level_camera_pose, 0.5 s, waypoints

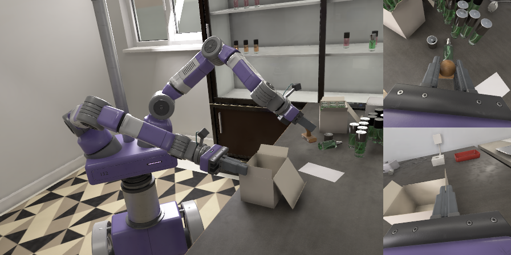R 95 467 806, 83 17 -53, -54 0 -84, 0. L 381 476 1090, 75 66 6, 8 1 -100, 30. Camera 1331, -5 37 93, 99 12 0
R524617451583517447446500416000 L595619522575566506508501400030

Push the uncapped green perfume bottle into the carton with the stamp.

R524617451583517447446500416050 L595619522575566506508501400028
